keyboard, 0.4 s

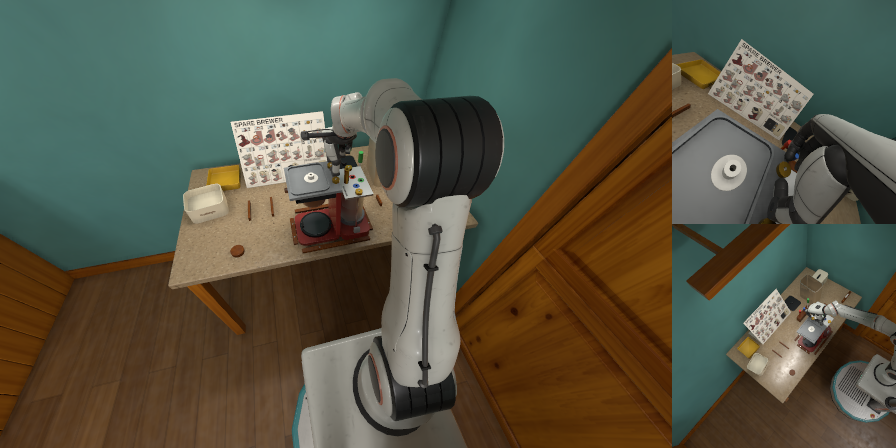R -14 556 721, 0 100 -1, -19 1 98, 19, tips 24 39 154, 24 96 156, 9 62 104, -14 58 93, -31 56 82. Base. Camera 827, 0 77 64, 100 0 0

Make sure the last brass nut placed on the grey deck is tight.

> r21 z3 middle 0 0 1
